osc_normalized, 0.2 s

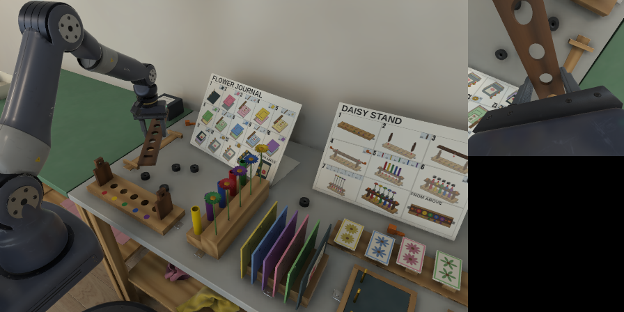R 569 112 135, 0 -1 -100, -58 81 0, 55. Base. Camera -60 -643 727, 67 44 -60, 54 -84 -2

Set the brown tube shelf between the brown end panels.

[-0.139, -0.086, 0.058, -0.003, 0.001, 0.223, 0.19, 0.000, 0.000, 0.000]
